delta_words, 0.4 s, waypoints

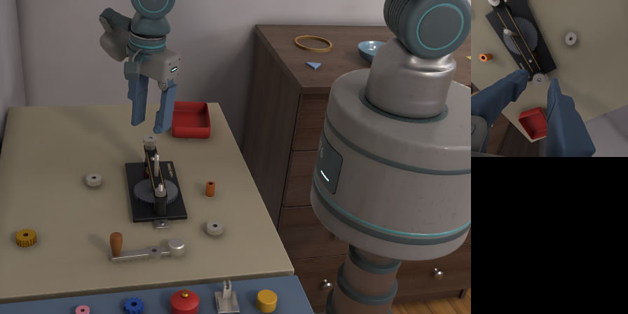R -127 541 989, -6 100 3, -87 -7 49, 38. Base. Camera 652, 5 52 85, 100 -10 0

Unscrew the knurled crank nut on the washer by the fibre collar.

R right 9 down 24 away 12 cw 27
